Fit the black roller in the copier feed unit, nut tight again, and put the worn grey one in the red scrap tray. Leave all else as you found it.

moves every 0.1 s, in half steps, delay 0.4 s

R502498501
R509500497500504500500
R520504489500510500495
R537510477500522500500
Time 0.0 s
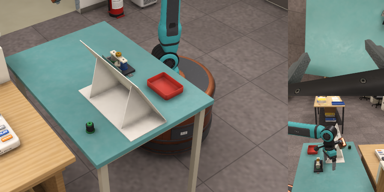C540 R402741715500600500589500454110

R554516464500532500496
R565522455500540500500
R571526449499544502496
R574528448499546502500
R576528448499548502496
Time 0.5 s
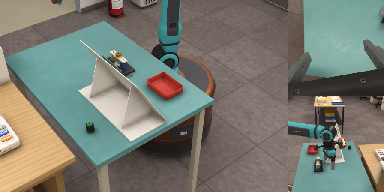C540 R404742714500600500587500451105

R576526448498548499500
R576528448498548499497
R574528448498546499500
R574528448500546500496
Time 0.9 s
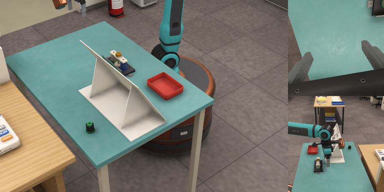C540 R416747705500600500570500428097

R575528447500546500500
R576528448500548500496
R578528446497548501500
R581532444497548501496
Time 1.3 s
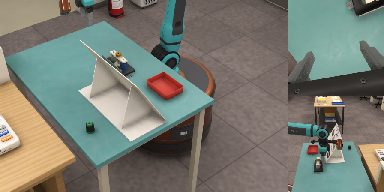C540 R428752697500600500549500413090

R583534442497546501500
R583540442498546499496
R572542447498546499500
R561546457498548499497
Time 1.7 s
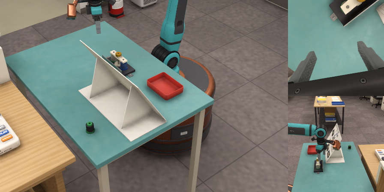C540 R442758686500600501518501402082

R546544468498546499500
R535544478498544499500
R521536487500536500500
R512528493500526500500
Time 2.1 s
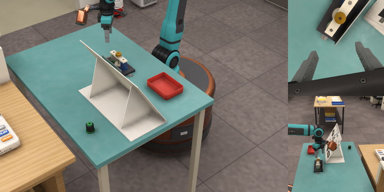C540 R455764677499600500493500400074

R506516499500516500500
hold
hold
hold
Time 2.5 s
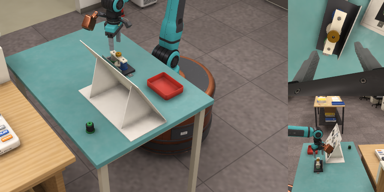C540 R463773671499600500463500407071

hold
hold
R501496503
hold
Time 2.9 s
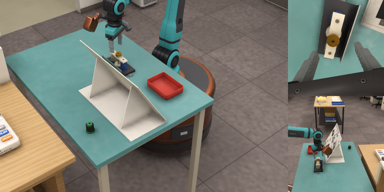C540 R464775671500600500457500410071

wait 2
R509512501500500500481
R514528500498500499473
R516540501
R513544502
R509540501500500500500
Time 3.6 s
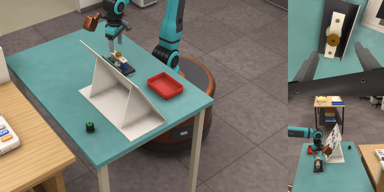C540 R464775671500600500457500410071

R504534501
R502520501
R501508503500500500497
hold
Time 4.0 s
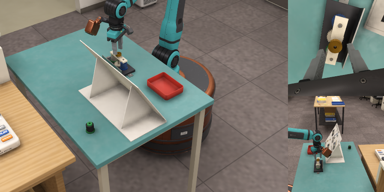C540 R466781671500600500457500410044

R502498501500500500477
hold
R502498501
hold
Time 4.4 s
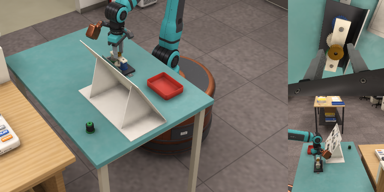C540 R466785671500600500457500410044

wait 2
R502498501500458500500
R502498501500414500500
R502498501500382500500
R502496501500376500500
R502496501500376500500
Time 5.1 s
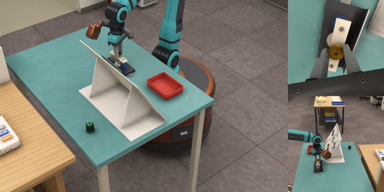C540 R466786671500600500457500410029

R502496501500374500500
R502496501500374500500
R502496501499374502500
R502496501499376502500
